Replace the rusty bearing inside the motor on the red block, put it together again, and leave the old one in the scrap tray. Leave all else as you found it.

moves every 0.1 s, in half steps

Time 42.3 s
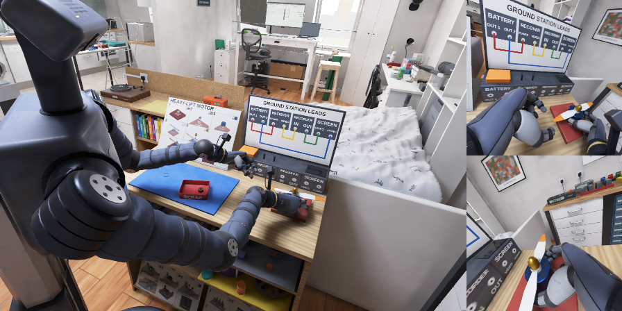C530 R570664447537556574589500455067t515506624i524587626m507588626r490540563l479539556e498625350 L527640459570562463453500412019t515477624i515429625m506457574r490460566l479461559e406637464

R487496473e508514462
R480490459r500500502l500500502
R478478453r500500501l500500501
R476466451
R474450447l501500501
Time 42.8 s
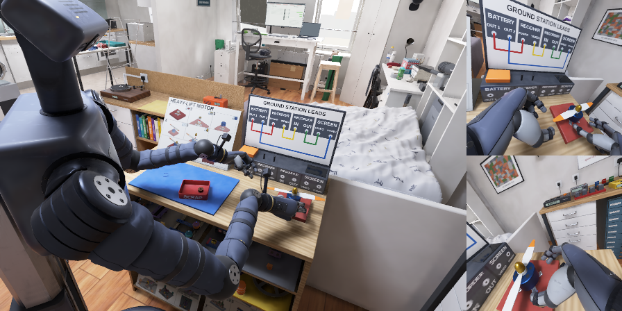C530 R564658435537556574589500455066t515506624i524587626m507588626r490540566l478540559e499630336 L527640459570562463453500412019t515477624i515429625m506457574r490460566l479461559e406637464

R476450451
R482460463e508500456
R489474477
hold
hold
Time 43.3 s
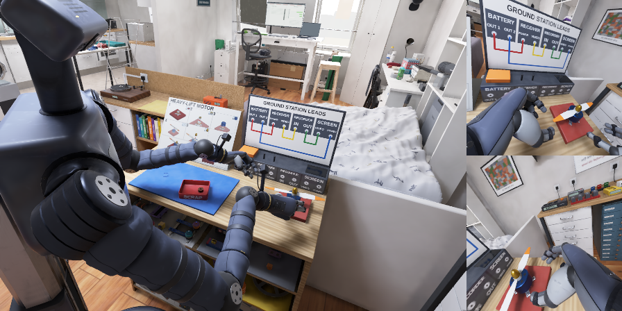C530 R560650428537556574589500455066t515506624i524587626m507588626r490540566l479539559e500631326 L527640459570562463453500412019t515477624i515429625m506457574r490460566l479461559e406637464

hold
hold
hold
hold
hold
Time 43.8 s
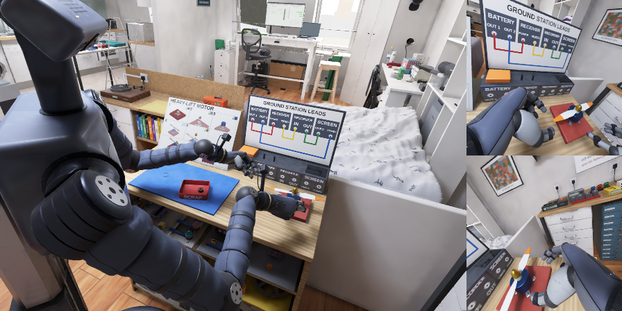C530 R560650428537556574589500455066t515506624i524587626m507588626r490540566l479539559e500631326 L527640459570562463453500412019t515477624i515429625m506457574r490460566l479461559e406637464

hold
hold
hold
hold
hold
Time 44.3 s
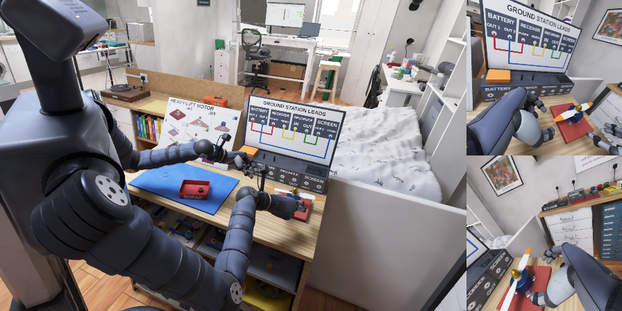C530 R560650428537556574589500455066t515506624i524587626m507588626r490540566l479539559e500631326 L527640459570562463453500412019t515477624i515429625m506457574r490460566l479461559e406637464

done
